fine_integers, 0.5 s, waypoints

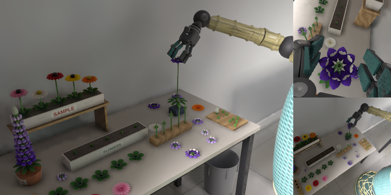R 792 98 327, -8 71 -70, 99 11 0, 73. Camera -431 1015 863, 77 -46 -45, -52 -85 -2
79248,9753,32710,-16475,-18349,-6860,7335

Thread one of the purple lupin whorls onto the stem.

79231,9742,28354,-16478,-18346,-6858,7317
